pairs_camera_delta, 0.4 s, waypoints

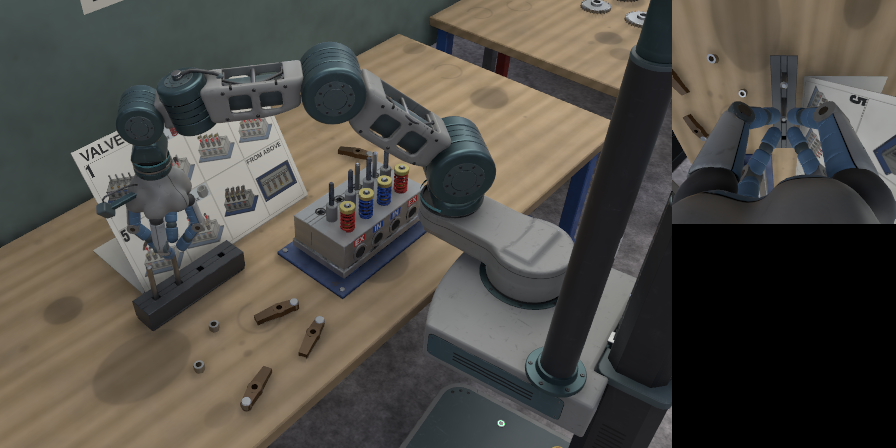R -289 32 1241, 1 75 66, -3 -66 75, 20, tips 0 -20 158, 19 0 157, 0 19 158, -19 0 157. Base. Camera 996, -1 -75 -67

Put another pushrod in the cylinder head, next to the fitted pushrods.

position x=+0 y=+17 z=+17 rotation rx=+0.0 ry=+0.0 rz=+0.1 grip=+1 thumb thumb_x=+0 thumb_y=+0 thumb_z=+0 index index_x=+0 index_y=+0 index_z=+0 middle middle_x=+0 middle_y=+0 middle_z=+0 ring ring_x=+0 ring_y=+0 ring_z=+0 | base forward=+0 left=+0 turn_left=+0.0
